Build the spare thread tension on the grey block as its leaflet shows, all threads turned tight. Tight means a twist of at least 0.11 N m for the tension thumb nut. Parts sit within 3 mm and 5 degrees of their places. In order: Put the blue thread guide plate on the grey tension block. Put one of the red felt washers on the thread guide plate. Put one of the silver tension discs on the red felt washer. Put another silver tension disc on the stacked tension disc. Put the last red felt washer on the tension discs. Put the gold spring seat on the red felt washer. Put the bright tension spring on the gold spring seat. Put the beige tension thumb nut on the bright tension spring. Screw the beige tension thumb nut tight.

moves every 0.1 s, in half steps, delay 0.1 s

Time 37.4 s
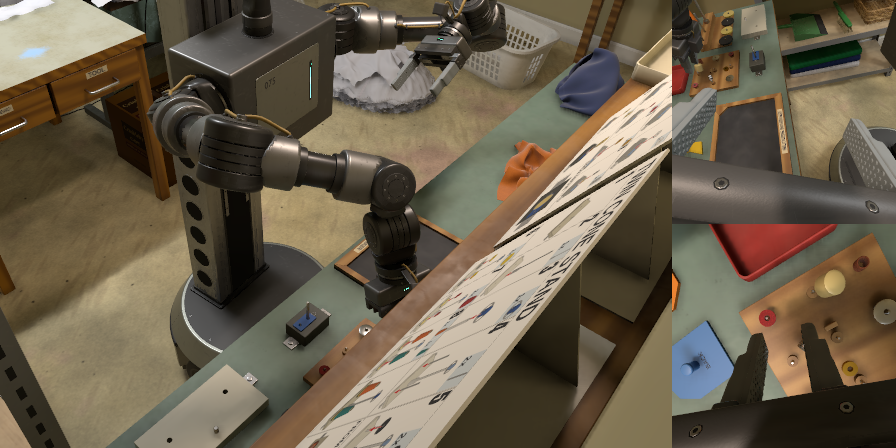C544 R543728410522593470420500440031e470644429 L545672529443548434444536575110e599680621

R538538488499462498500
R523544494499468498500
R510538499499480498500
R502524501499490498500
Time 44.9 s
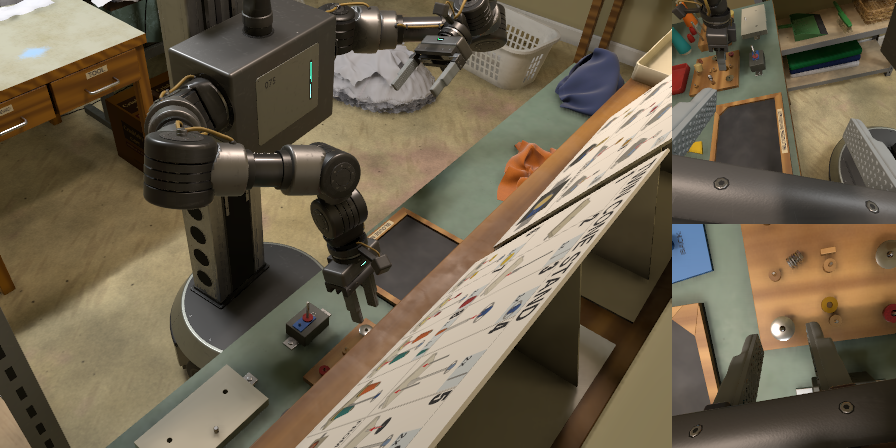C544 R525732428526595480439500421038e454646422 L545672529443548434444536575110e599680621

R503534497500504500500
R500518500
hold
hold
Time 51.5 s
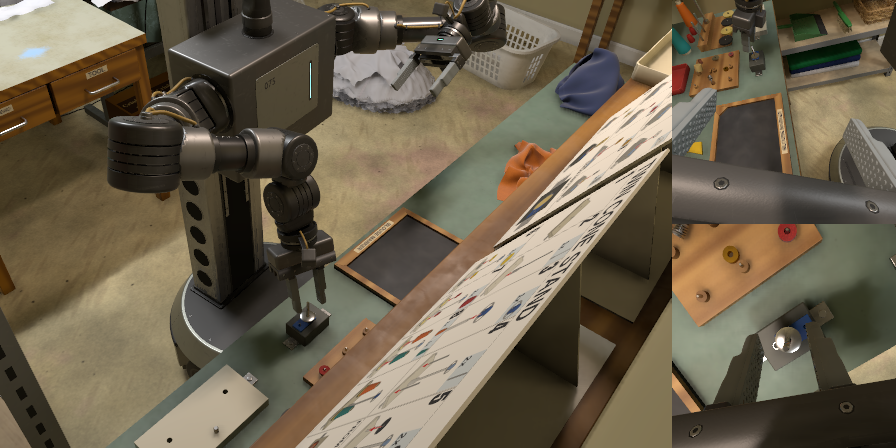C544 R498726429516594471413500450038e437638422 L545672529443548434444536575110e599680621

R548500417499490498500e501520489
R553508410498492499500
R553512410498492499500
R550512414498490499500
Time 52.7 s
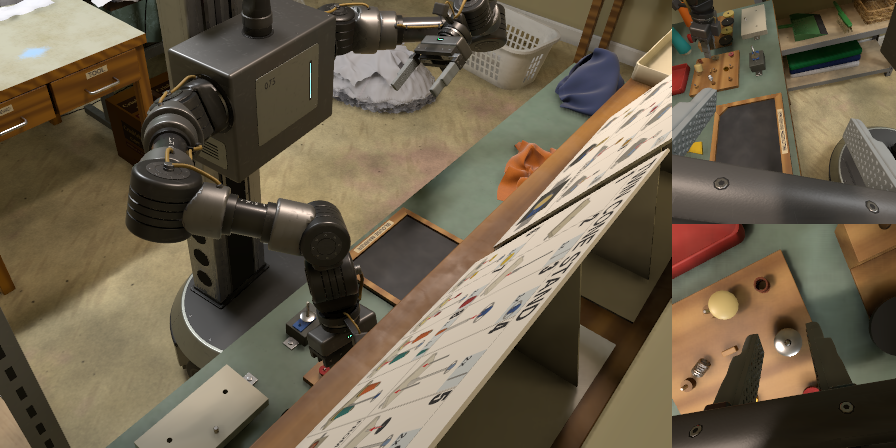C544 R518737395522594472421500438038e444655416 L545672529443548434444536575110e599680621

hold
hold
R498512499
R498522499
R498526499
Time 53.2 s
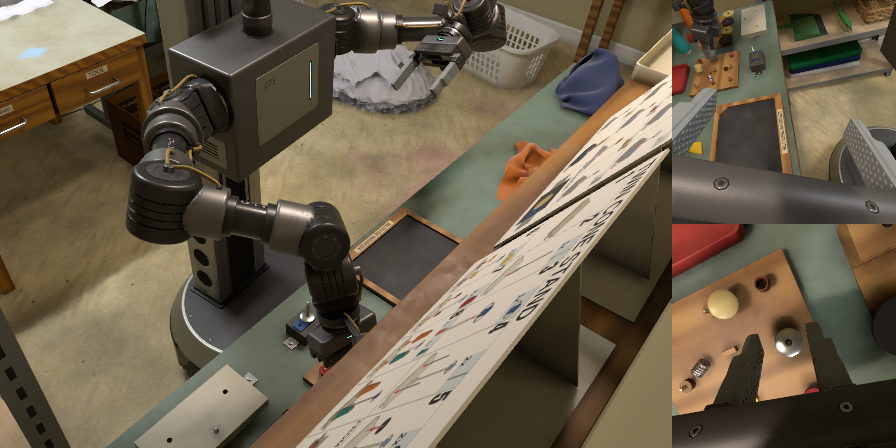C544 R518738395522593472421500438038e444656416 L545672529443548434444536575110e599680621

R500522500500498500500
hold
R498504501
hold
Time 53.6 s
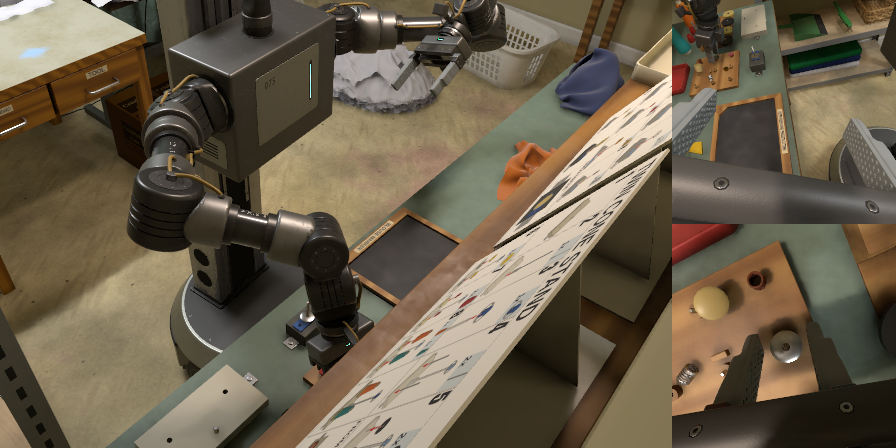C544 R517742394522594472422500438038e445658415 L545672529443548434444536575110e599680621

hold
hold
R501500502500500500485
hold
hold
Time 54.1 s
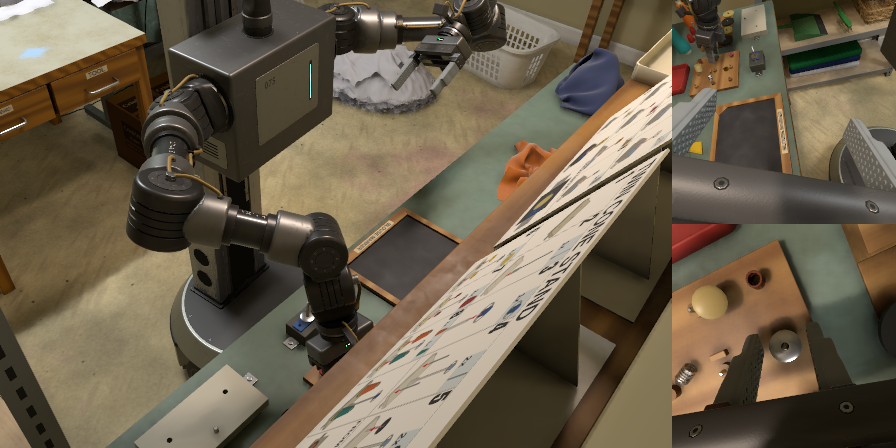C544 R517743395522594472422500438034e444658415 L545672529443548434444536575110e599680621

hold
hold
hold
R500492500500500500496
R500480500
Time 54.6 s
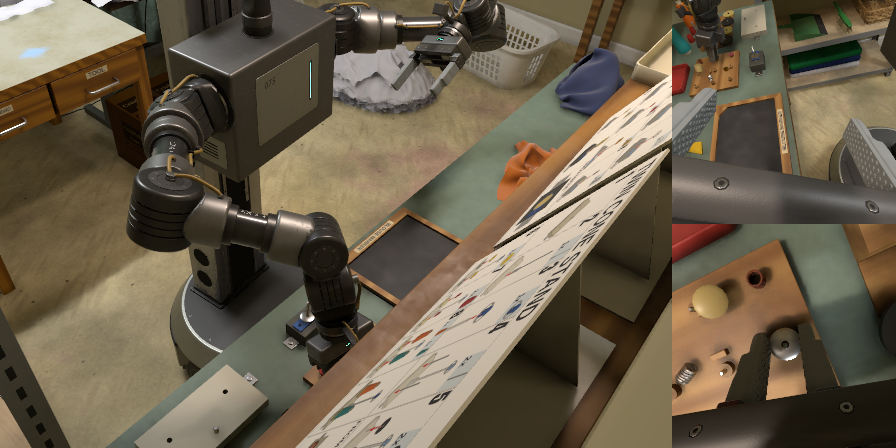C544 R517742395522594472422500438026e444658415 L545672529443548434444536575110e599680621

R500462500
R500444500
R491434515
R479432539
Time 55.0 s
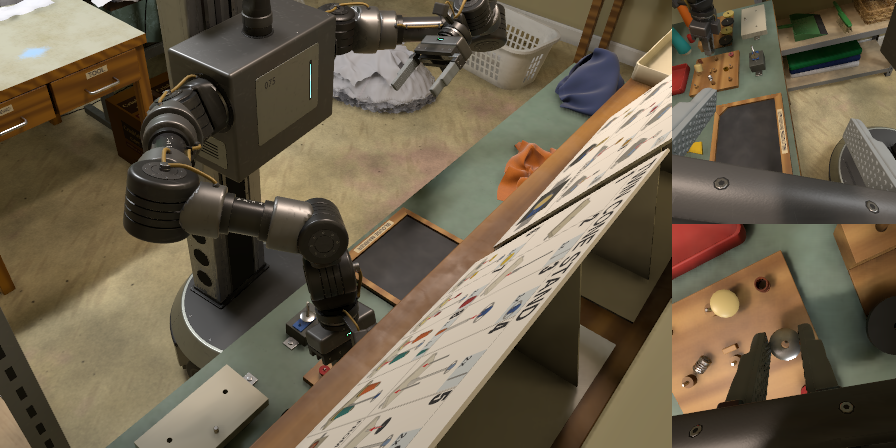C544 R517732396522593472422500438026e442653417 L545672529443548434444536575110e599680621

R463448564e467462509
R453472581
R449492590
R447500590501502502500e480470511
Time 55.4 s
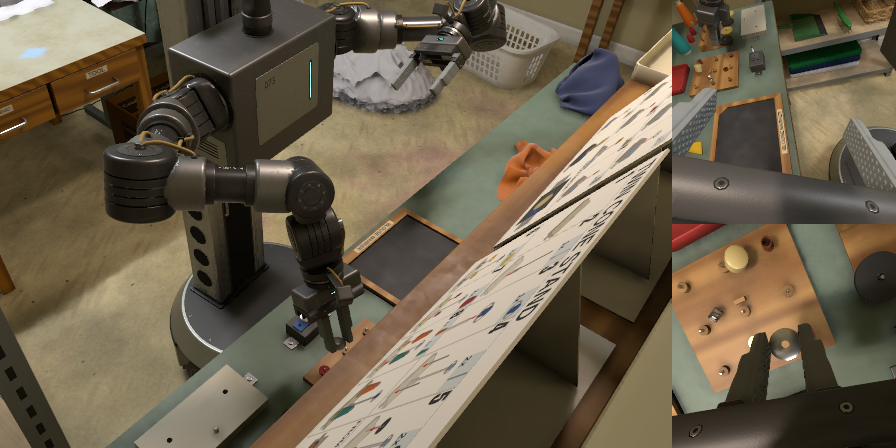C544 R508724411523593472422500438025e435647418 L545672529443548434444536575110e599680621

R452500585e487464514
R458500575e490472511
R466502561e495484505
R476504542e501490504
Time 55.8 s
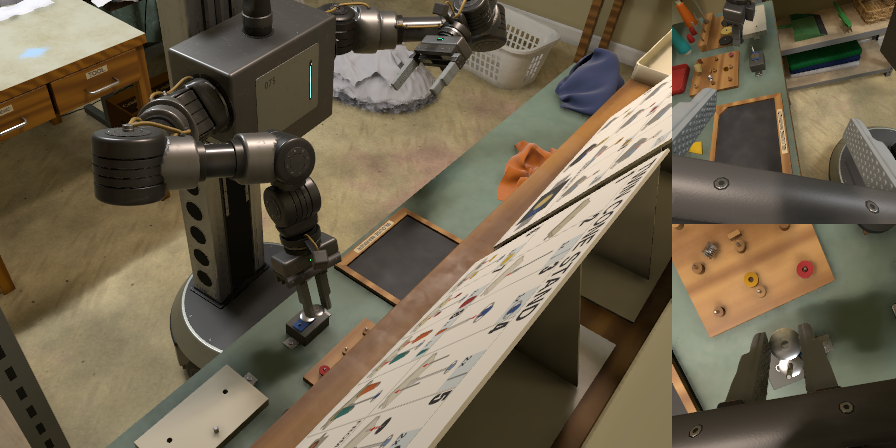C544 R500724427522593471421500438025e433642420 L545672529443548434444536575110e599680621

R484508527e502494501
R490512517 L500500500
R493510512
R497506505
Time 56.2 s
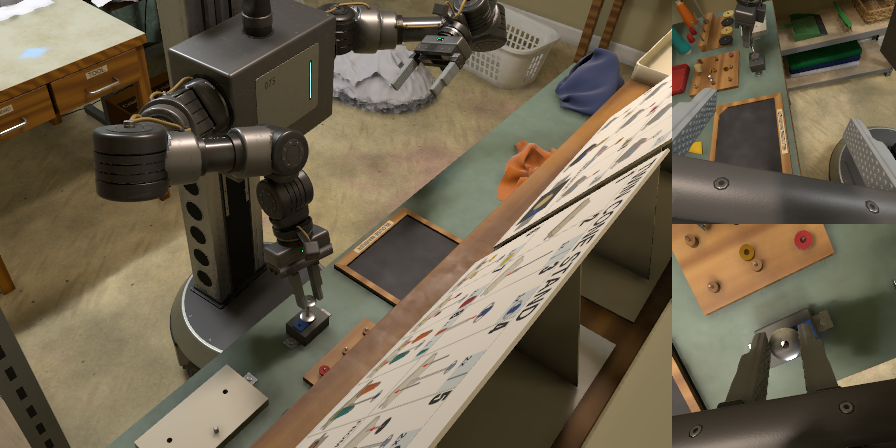C544 R497726431522594472421500438025e434641420 L545672529443548434444536575110e599680621

hold
R500500500
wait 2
R498500501
R499504502
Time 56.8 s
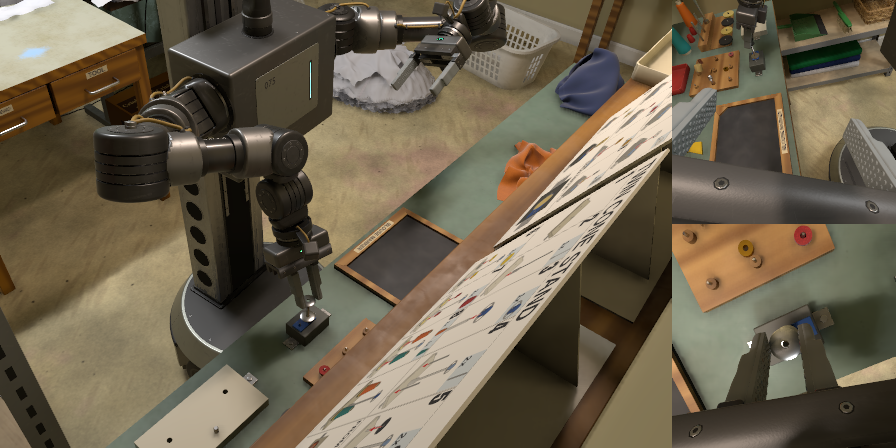C544 R497726431522594472421500438025e434641420 L545672529443548434444536575110e599680621

R499506502
R500506500
R500508500
R500510500
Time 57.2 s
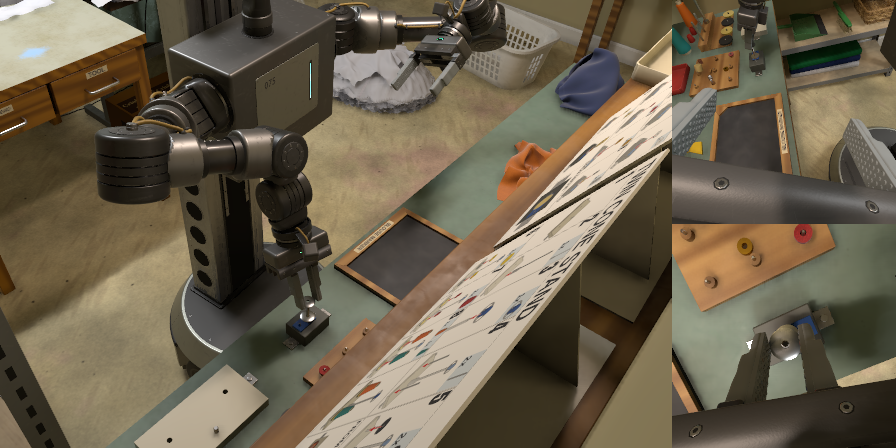C544 R497728431522594472421500438025e435642420 L545672529443548434444536575110e599680621

R498520501
R500530500
R500534500
R500532500
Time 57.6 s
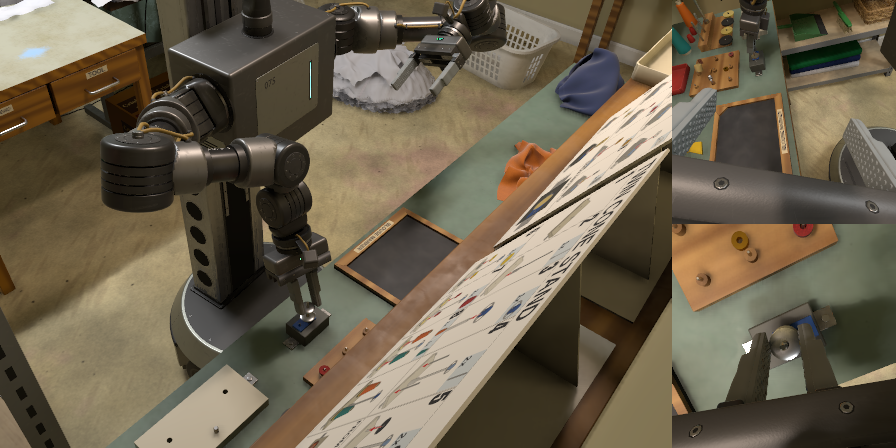C544 R497733431521594472421499438026e437645419 L545672529443548434444536575110e599680621

R501524502
R500516500
R500508500
hold
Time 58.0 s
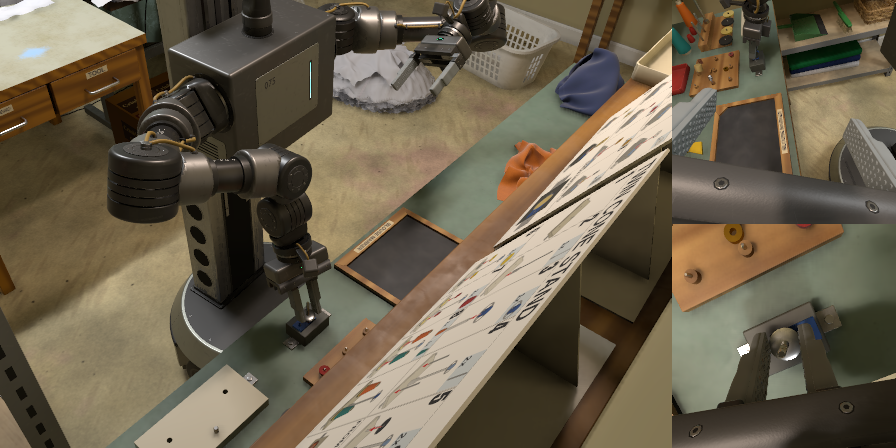C544 R497737431521594472421500438026e438648418 L545672529443548434444536575110e599680621

hold
R500500500500500500510
R500500500500500500508
hold
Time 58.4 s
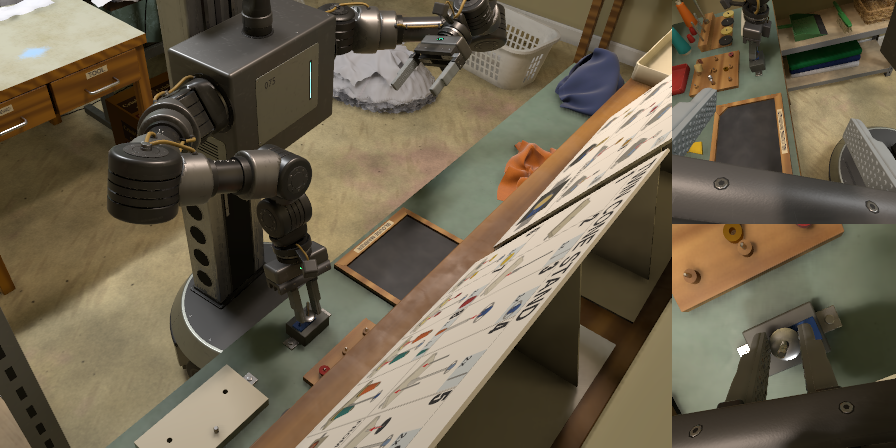C544 R497737431522594472421500438028e438648418 L545672529443548434444536575110e599680621

hold
R500496500
R500486500
R500472500
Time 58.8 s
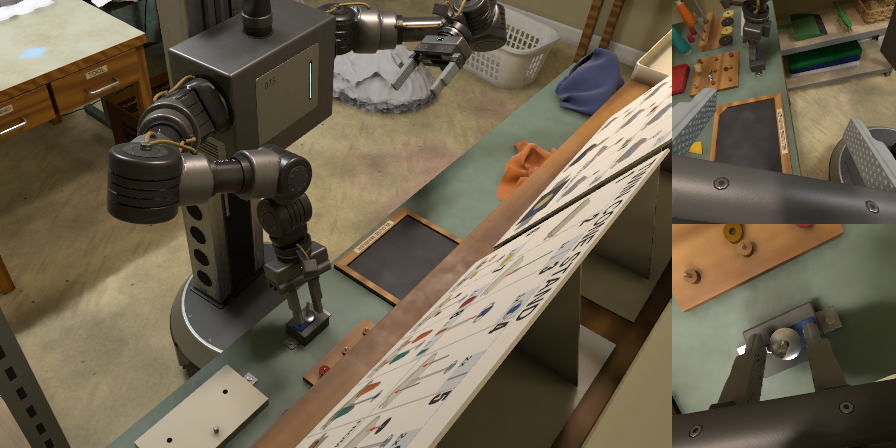C544 R497736431522594472421500438034e438647418 L545672529443548434444536575110e599680621

R500454500e482468511
R501440496e477462514
R510452468502502501500e475480507
R521472439
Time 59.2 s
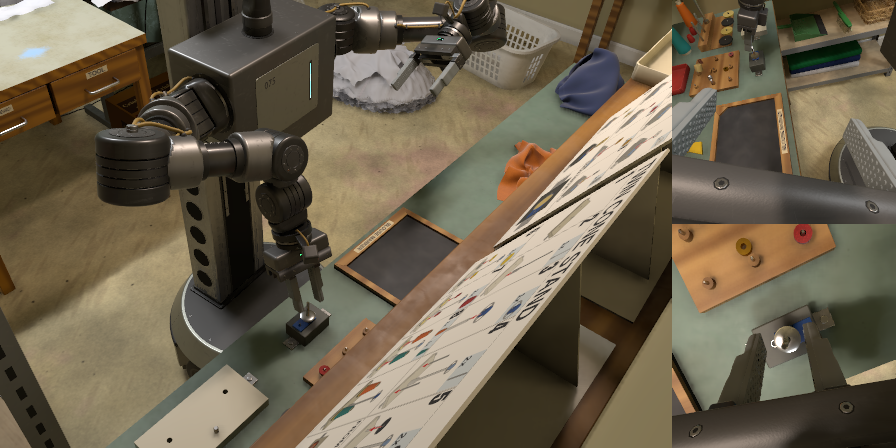C544 R498726429521594472421500439034e433642420 L545672529443548434444536575110e599680621

R529496416
R530512411
R529520416501502502500
R525524431
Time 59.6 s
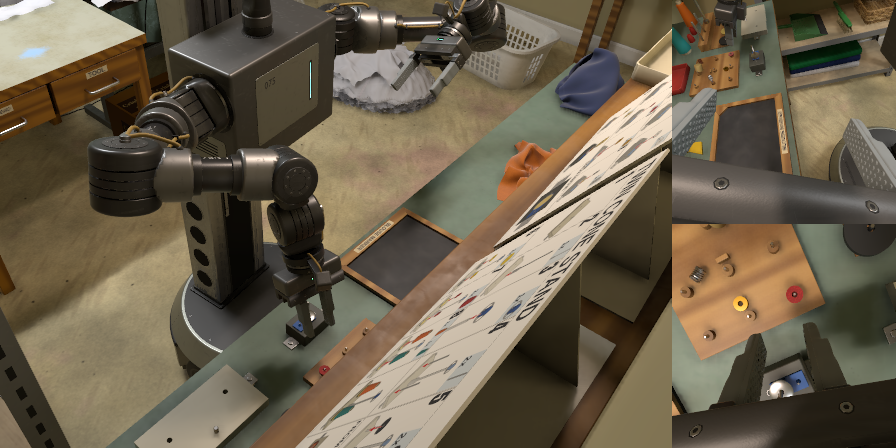C544 R504727411520594474420500439034e433647418 L545672529443548434444536575110e599680621

R518536452
R511546470
R504544484e507518494
R501532496
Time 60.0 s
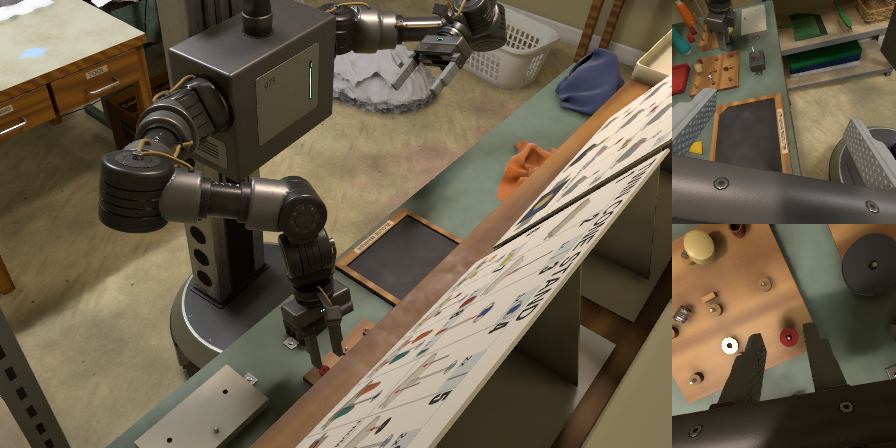C544 R506735404519594474420499440034e435652416 L545672529443548434444536575110e599680621

R501514502500500500500
R501504502
R500500500
hold
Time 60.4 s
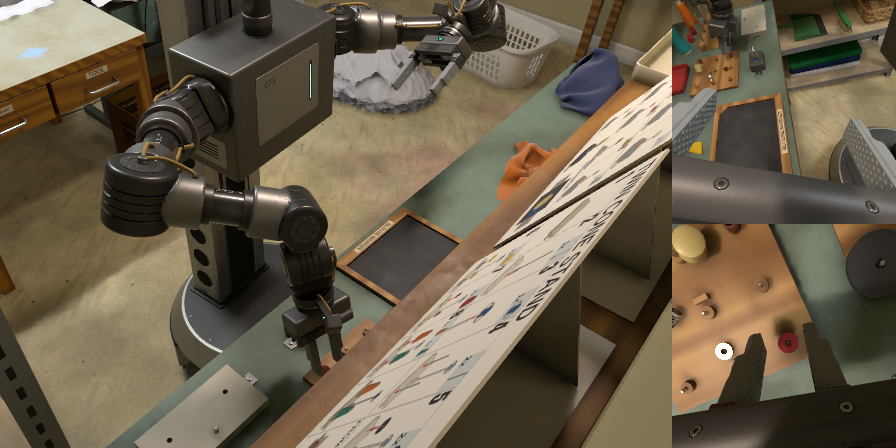C544 R506737404519594474420499440034e436652416 L545672529443548434444536575110e599680621

hold
R498510501
R498520501500502500500
R498526501
R500522500
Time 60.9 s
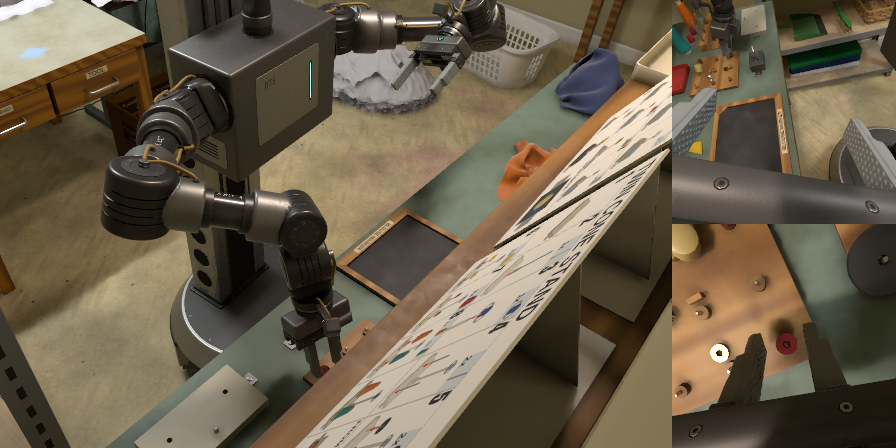C544 R506740404519595474420499440034e436653416 L545672529443548434444536575110e599680621

R500512500e497516495
hold
hold
hold
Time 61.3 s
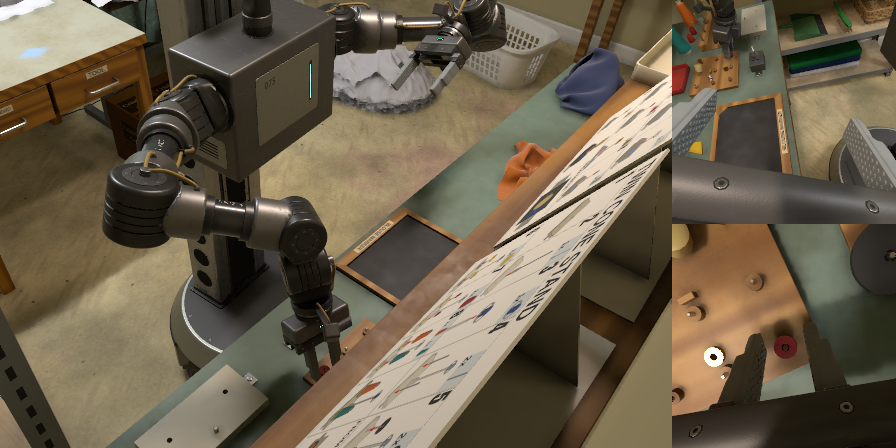C544 R506742404519594474420500440034e436656415 L545672529443548434444536575110e599680621

R500500500500500500482
hold
hold
hold
R500498500
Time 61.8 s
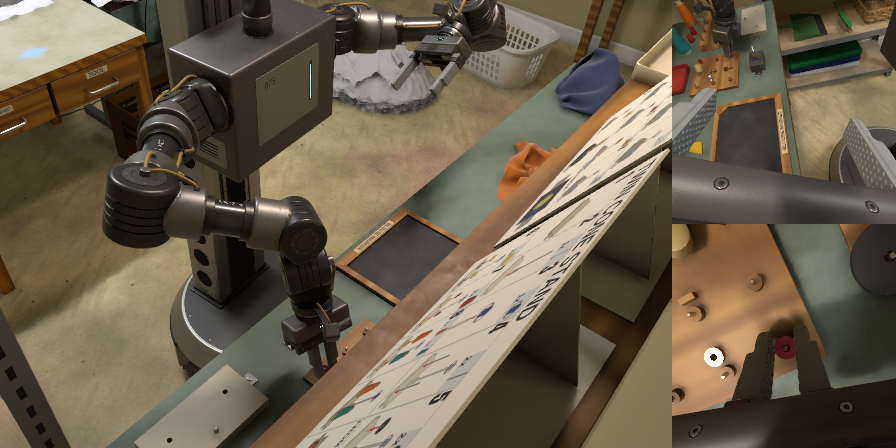C544 R506742404519594474420500440019e436656415 L545672529443548434444536575110e599680621

R500488500
R501474502500500500496
R499456502
R497442505
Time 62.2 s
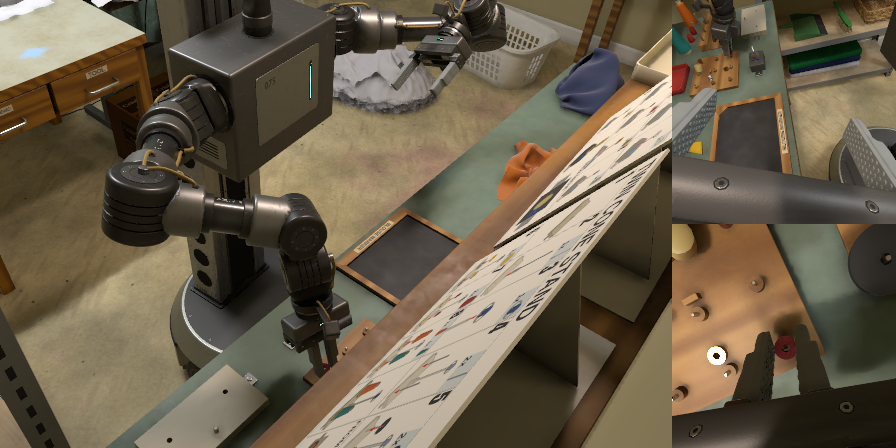C544 R506739404519594474420500440019e435654416 L545672529443548434444536575110e599680621

R492432523
R486434547
R478456572500502500500e489462513
R472480584e498460517
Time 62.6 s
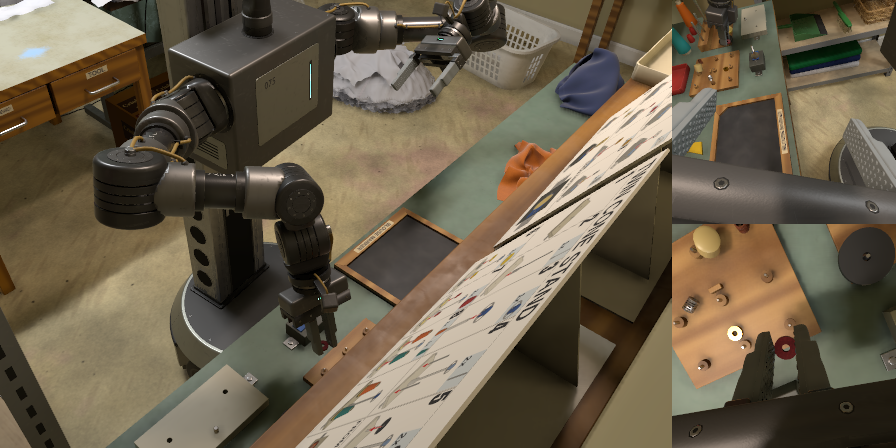C544 R504726411520594473420500440019e432647418 L545672529443548434444536575110e599680621

R472496582e505460517
R475500571e506466515
R482502550
R486506535
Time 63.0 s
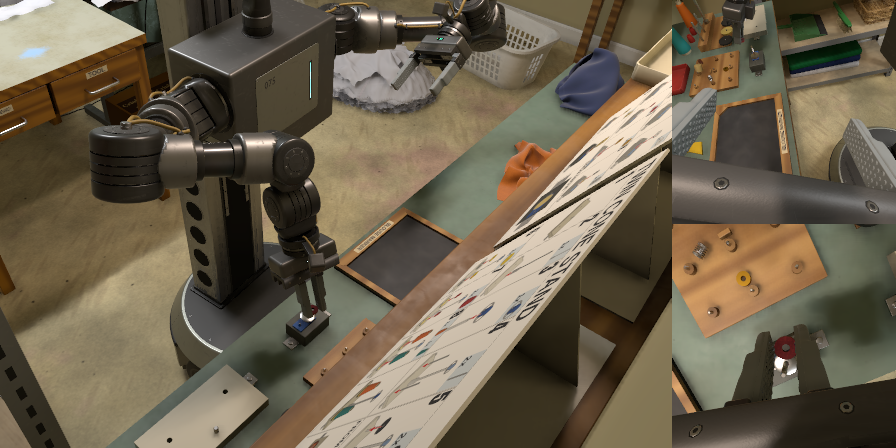C544 R499724426520594473419500441019e433640421 L545672529443548434444536575110e599680621

R492510523
R496512516
R498508509
hold
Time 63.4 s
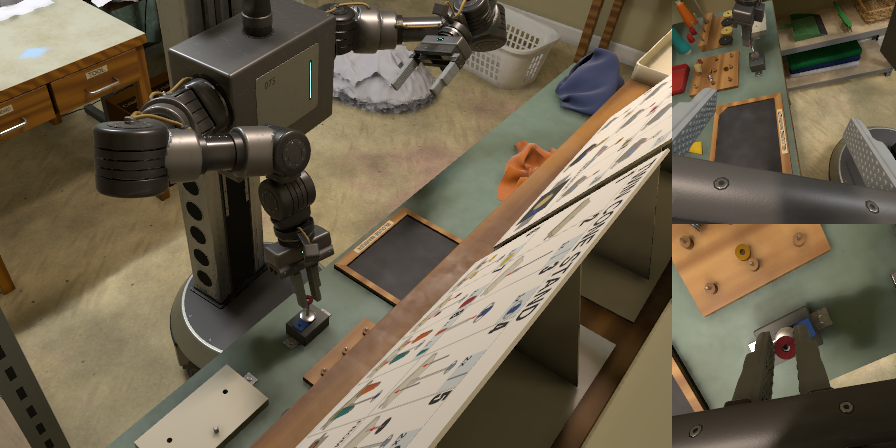C544 R497726430520594473419500441019e435640421 L545672529443548434444536575110e599680621

hold
hold
R502502499
R502504499
R502508499
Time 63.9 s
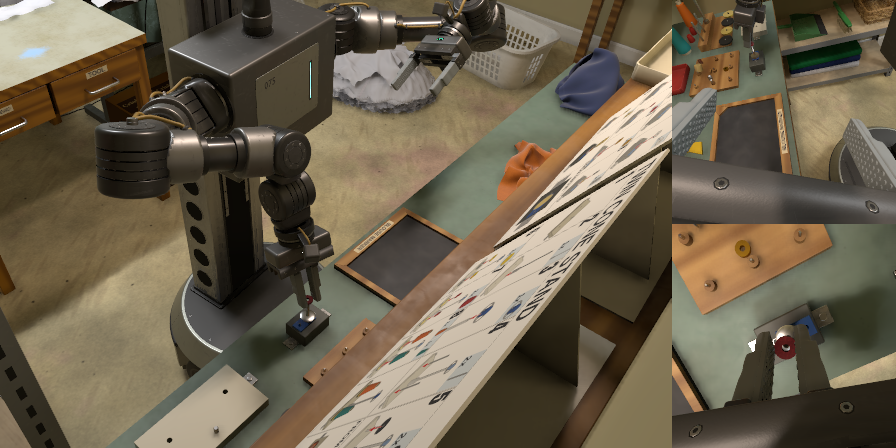C544 R497727431519594474419500441019e435640421 L545672529443548434444536575110e599680621

R500510500
R500514500
R498520501
R498532501
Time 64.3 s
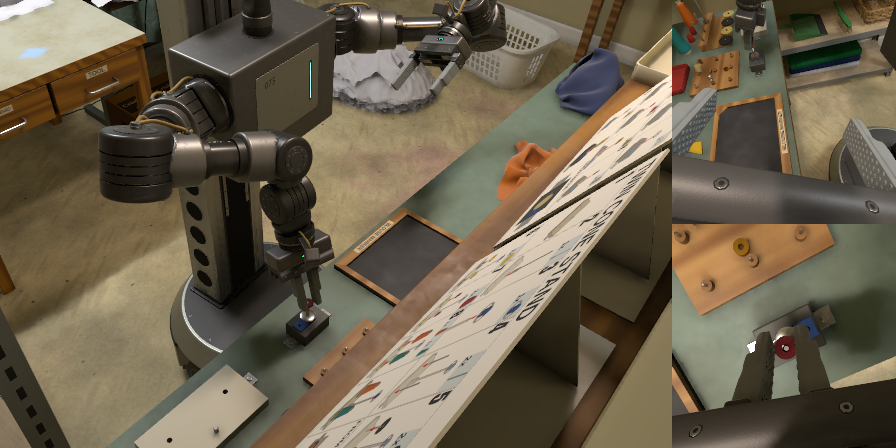C544 R497730431519594474419500441019e436642420 L545672529443548434444536575110e599680621

R500538500
R500532500
R500520500
hold
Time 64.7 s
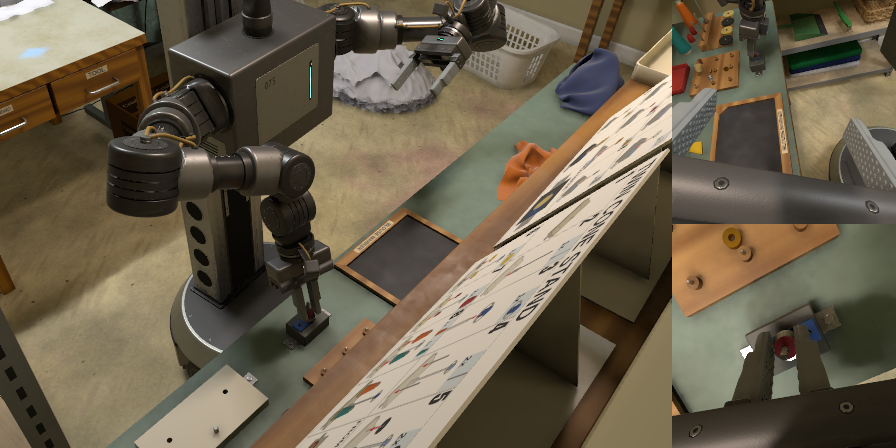C544 R497736431519594473419500441019e438646419 L545672529443548434444536575110e599680621

R500502500
hold
hold
R500500500500500500510
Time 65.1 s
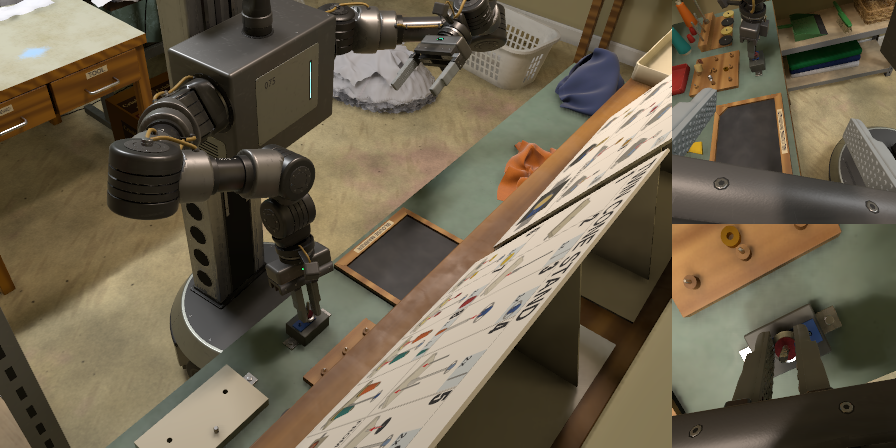C544 R497737431519594473419500441018e438646418 L545672529443548434444536575110e599680621

hold
hold
hold
R500490500
R500476500
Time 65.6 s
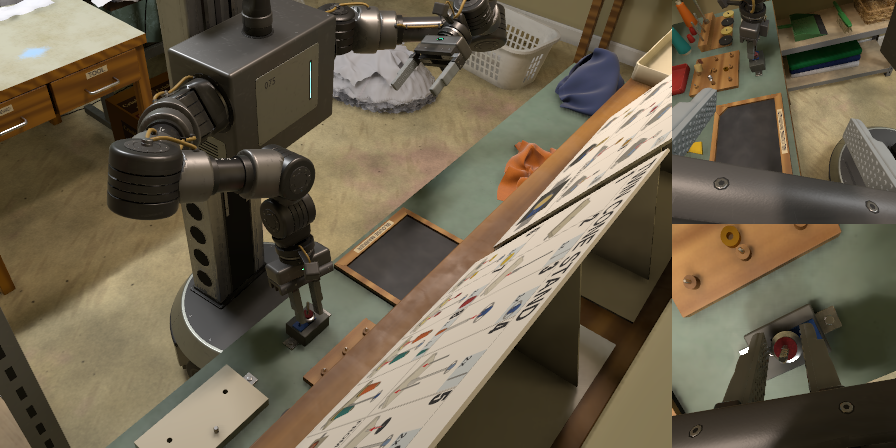C544 R497736431519594474419500441028e438646419 L545672529443548434444536575110e599680621

R504456499500498500500
R511438493500494500500e481462515
R531444477500492500500
R561476455500490500500
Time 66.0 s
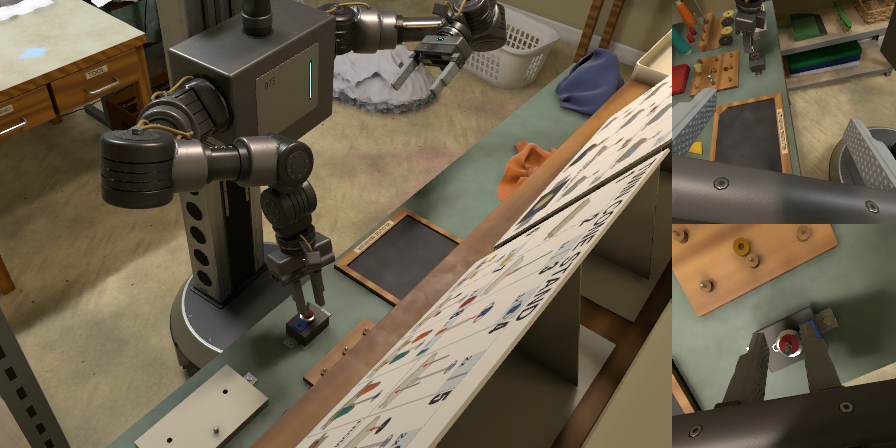C544 R499726429521594474421500439028e435640421 L545672529443548434444536575110e599680621

R581508439500490500500
R586520436500490500500
R571528448500490500500e548520500
R547542465498492499500
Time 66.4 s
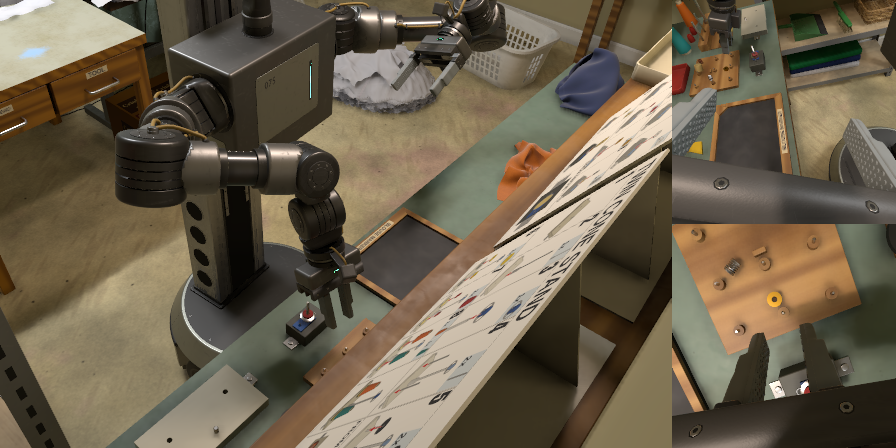C544 R513727419521595476425500434028e443643420 L545672529443548434444536575110e599680621

R526548481498494499500
R512544491499496498500
R503530497
Re498518492
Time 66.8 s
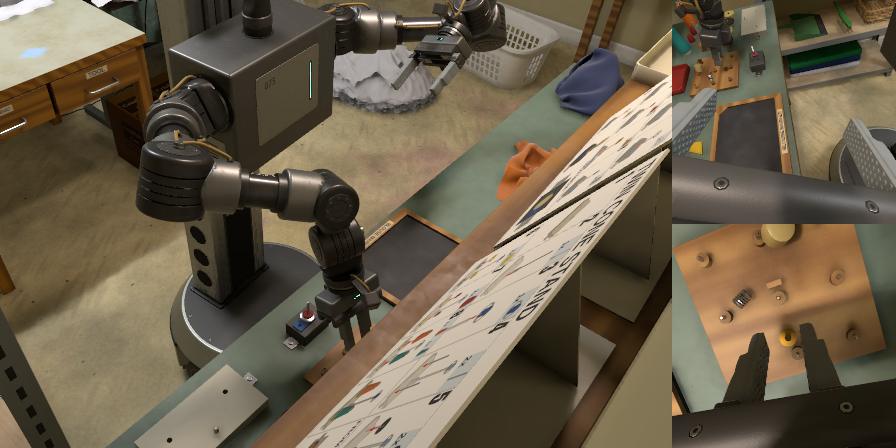C544 R520737414523595477428500430028e449650419 L545672529443548434444536575110e599680621

hold
hold
hold
R500510500
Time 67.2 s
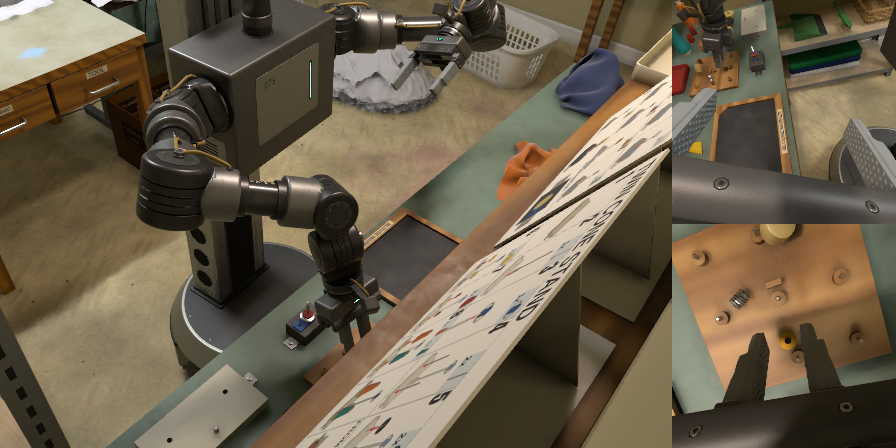C544 R520737414523594477428500430028e448651418 L545672529443548434444536575110e599680621

R500518500
R498524501
R498526501
R498522501
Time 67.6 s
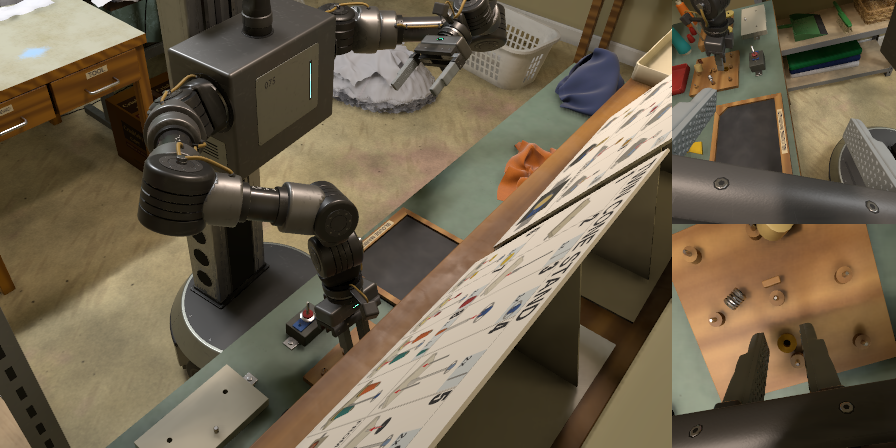C544 R520742414523594477428500430028e449654418 L545672529443548434444536575110e599680621

R500516500
R500510500
hold
hold
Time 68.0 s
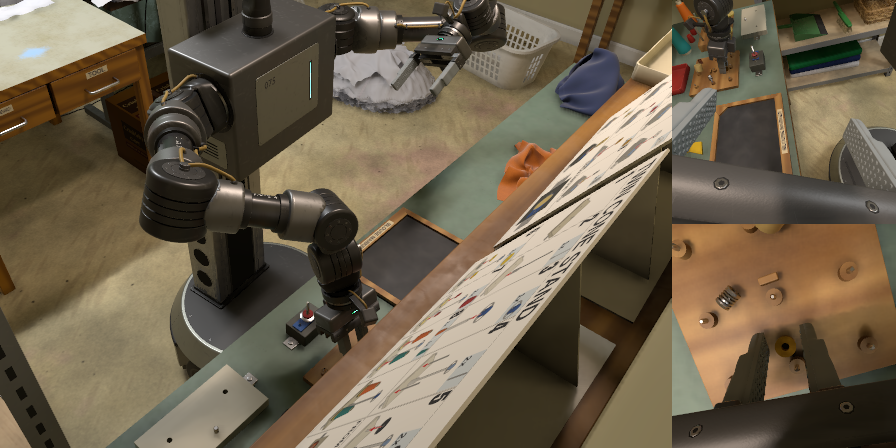C544 R520744414523594476428500430028e449655417 L545672529443548434444536575110e599680621

hold
R500498500500500500485
hold
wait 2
R500494500
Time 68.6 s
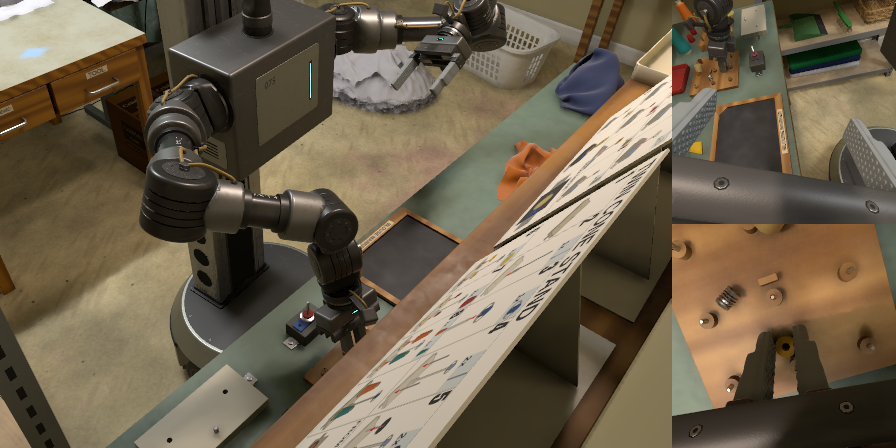C544 R520744414523594477428500430017e449655417 L545672529443548434444536575110e599680621

R500482500
R501462502500500500495
R499444502
R489432507e480456511
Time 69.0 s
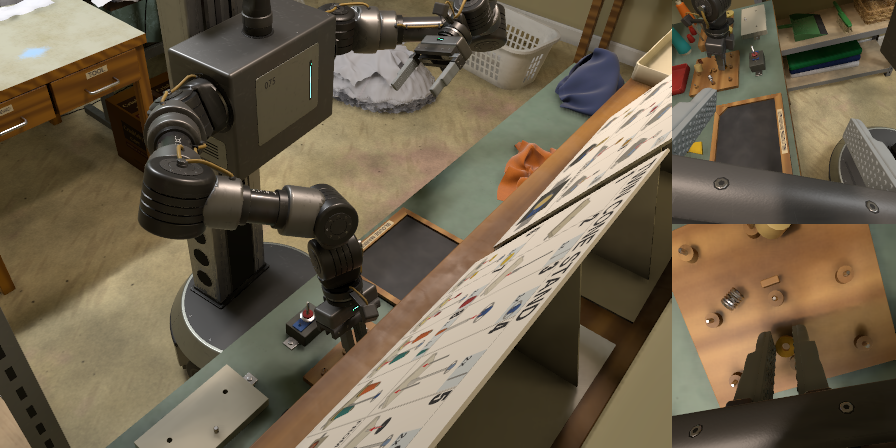C544 R520739414523594477428500430017e448651418 L545672529443548434444536575110e599680621

R474426519
R453436535
R433464551
R426488555
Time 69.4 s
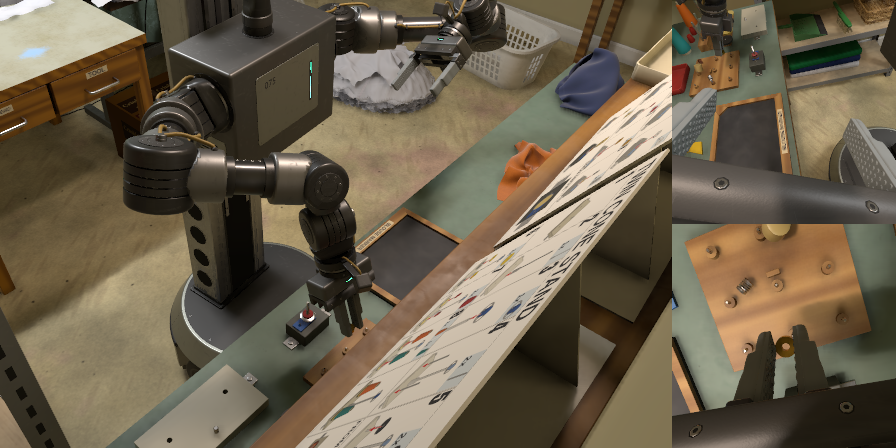C544 R515726418523594476428500430017e442644420 L545672529442548434444536575110e599680621

R432498549
R446500539e468490502
R463504531
R475508521
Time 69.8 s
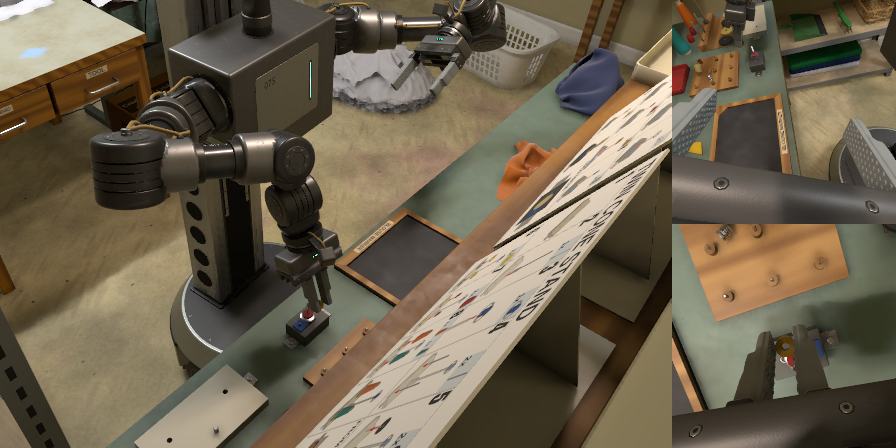C544 R500724428524594476428500430017e432642420 L545672529443548434444536575110e599680621

R483510513
R489510507
hold
hold
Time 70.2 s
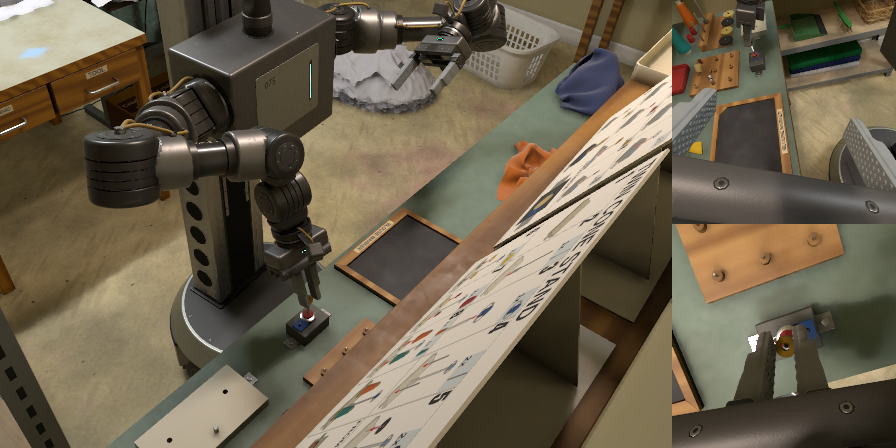C544 R497726431523594477428500430017e431643419 L545672529443548434444536575110e599680621

hold
R500502500
R500504500
R500508500
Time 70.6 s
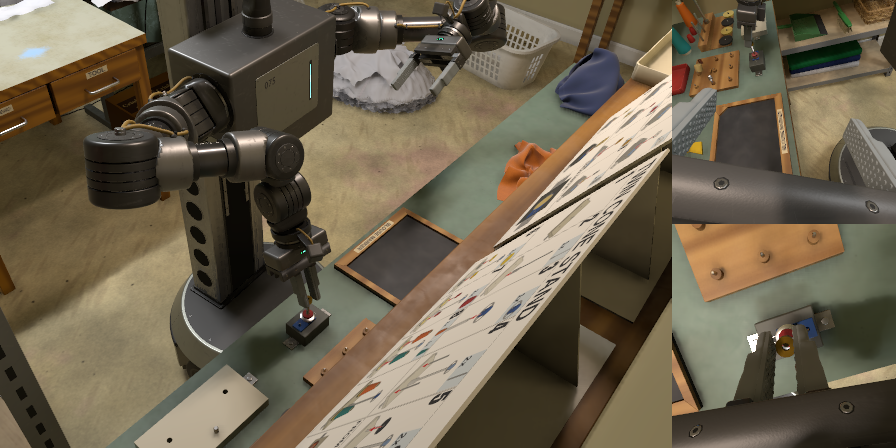C544 R497727431523594477428500430017e431643419 L545672529443548434444536575110e599680621

R500510500
R501514502
R501518502
R500526500
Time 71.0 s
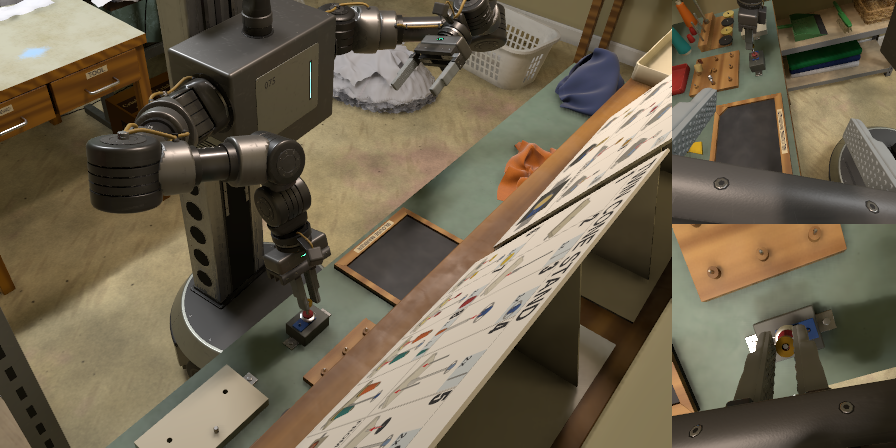C544 R497729431523594477428500430017e432645419 L545672529443548434444536575110e599680621

R499532498
R500528500
R500518500
R500508500
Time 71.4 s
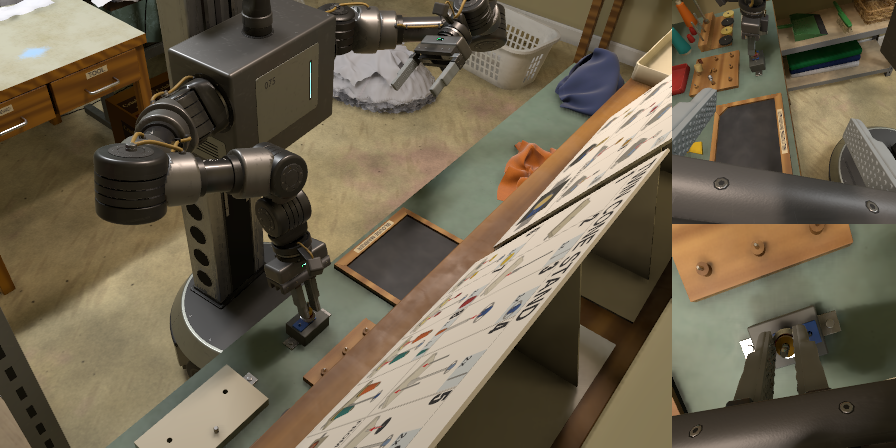C544 R497735431523594477428500430017e434648417 L545672529443548434444536575110e599680621

hold
hold
hold
R500502500498500501510
R500502500498500501507
